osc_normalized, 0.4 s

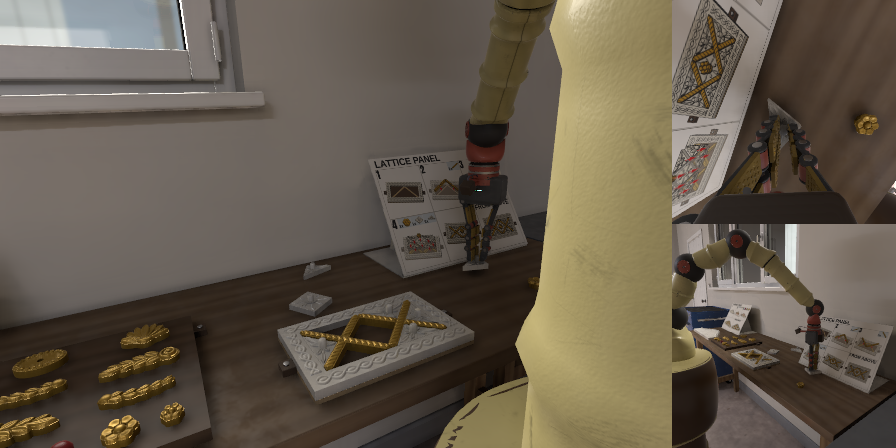R 582 -316 853, 1 0 -100, -87 -49 -1, 10. Base. Camera -51 256 1160, 91 -32 -27, -35 -94 -5

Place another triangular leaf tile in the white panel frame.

[-0.131, 0.420, 0.219, -0.002, 0.006, -0.108, 1.00, 0.000, 0.000, 0.000]
